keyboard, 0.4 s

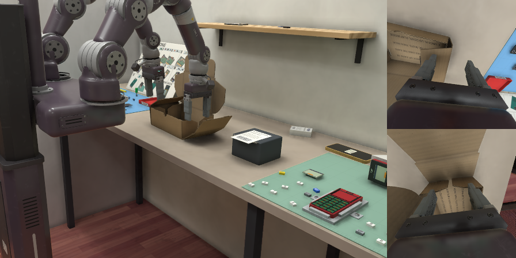R 23 372 1348, 0 100 0, -78 0 -62, 76. L -150 337 1514, 7 100 5, -62 0 79, 70. Base. Camera 1306, 1 30 95, 100 -2 0

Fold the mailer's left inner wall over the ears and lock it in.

L> d8 f38 s19 i2 l2 x6
